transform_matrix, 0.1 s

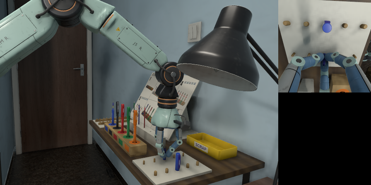R 487 -246 33, 0 1 -100, -77 63 1, 4, tips 0 -10 146, 8 5 146, -9 5 146. Base. Camera 31 -698 309, 60 79 -13, 79 -61 2
matrix: -0.634 -0.773 -0.004 0.487 -0.773 0.634 0.011 -0.246 -0.006 0.010 -1.000 0.033; gripper: 0.004; thumb: 0.000 -0.010 0.146; index: 0.008 0.005 0.146; middle: -0.009 0.005 0.146
base: 0.000 0.000 0.000

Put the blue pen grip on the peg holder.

matrix: -0.634 -0.773 -0.003 0.487 -0.773 0.634 0.011 -0.246 -0.007 0.010 -1.000 0.030; gripper: 0.000; thumb: 0.000 0.002 0.140; index: -0.002 -0.003 0.140; middle: 0.003 -0.004 0.138
